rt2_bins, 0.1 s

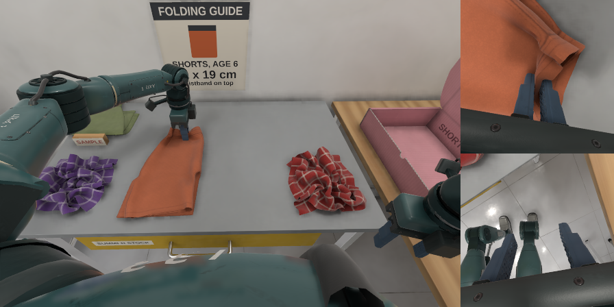R 351 -200 912, 1 -1 -100, 12 -99 1, 56. L 558 377 798, -5 -2 -100, 92 38 -5, 9. Base. Head 22 48. Camera 102 29 1318, 62 25 -74, 37 -93 0

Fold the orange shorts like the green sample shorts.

0 128 128 128 128 128 128 126 126 127 134 129 126 128 241 128 128 128 128 128
